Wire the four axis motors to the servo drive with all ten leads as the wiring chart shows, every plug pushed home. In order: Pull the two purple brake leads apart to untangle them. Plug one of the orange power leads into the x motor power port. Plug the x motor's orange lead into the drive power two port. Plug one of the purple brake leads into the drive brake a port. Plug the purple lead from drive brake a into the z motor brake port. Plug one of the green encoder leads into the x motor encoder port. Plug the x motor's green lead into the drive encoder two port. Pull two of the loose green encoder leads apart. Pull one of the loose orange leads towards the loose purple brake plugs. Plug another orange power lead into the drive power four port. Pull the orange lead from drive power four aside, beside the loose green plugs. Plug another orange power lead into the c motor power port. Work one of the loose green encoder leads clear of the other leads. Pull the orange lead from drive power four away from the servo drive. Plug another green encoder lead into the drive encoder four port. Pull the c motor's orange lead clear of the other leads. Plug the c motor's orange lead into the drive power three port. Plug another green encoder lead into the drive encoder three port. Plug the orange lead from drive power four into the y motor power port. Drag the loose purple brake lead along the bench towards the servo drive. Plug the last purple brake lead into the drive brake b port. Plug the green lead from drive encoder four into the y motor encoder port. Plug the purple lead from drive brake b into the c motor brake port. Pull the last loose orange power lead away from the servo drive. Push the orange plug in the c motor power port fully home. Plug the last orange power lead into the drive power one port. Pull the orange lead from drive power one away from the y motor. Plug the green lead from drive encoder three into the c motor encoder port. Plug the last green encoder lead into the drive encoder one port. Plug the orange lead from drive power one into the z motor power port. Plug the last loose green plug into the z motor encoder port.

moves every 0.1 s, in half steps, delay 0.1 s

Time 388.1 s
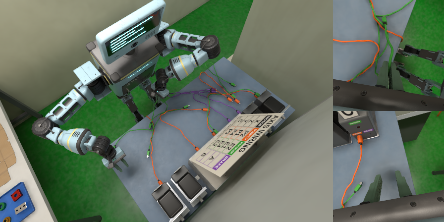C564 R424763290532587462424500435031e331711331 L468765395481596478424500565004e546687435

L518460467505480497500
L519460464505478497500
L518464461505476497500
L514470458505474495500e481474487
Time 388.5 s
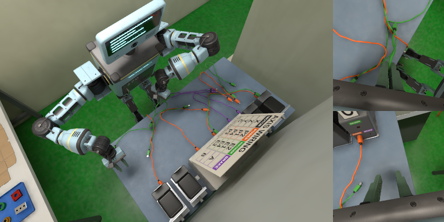C564 R424763290532587462424500435031e331711331 L472757388486597479415499553004e545683435

L510478451505472495500e473476477
L505482446505472497500e472484472
L503488447504472499500e470492470
L503486447504472499500
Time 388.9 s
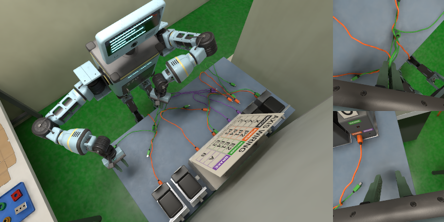C564 R423763290532587462424500435031e331710331 L474753377493598482406500534004e540679431

L503488455504476499500
L502490466502480499500
L500496482500488498500
L501504494500494498500
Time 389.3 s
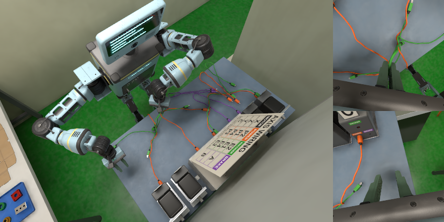C564 R424763290532587462424500435031e331711331 L474751368497599483402500518004e534678425

R500500500 L500516508500494500500
L498528518500492500500
L496540524502490500500
L495546528502488500500
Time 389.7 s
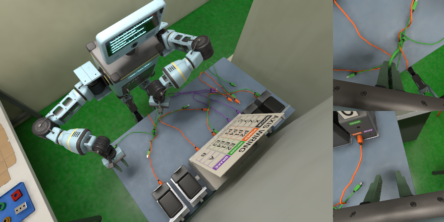C564 R424763290532587462424500435031e331711331 L474756372498599484401500512004e534679424

L497550530502488500500
L497550530502488500500e499510494
L495550530502490500500
L495548530500492500500
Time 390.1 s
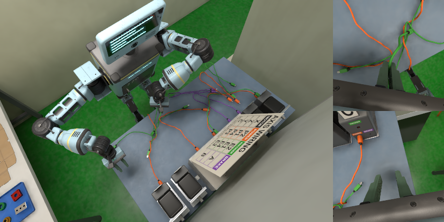C564 R424762290532587462424500435031e331711331 L473767378499599485400500503004e534682423

L494548532502494499500
L492548531
L492548531
L494548532
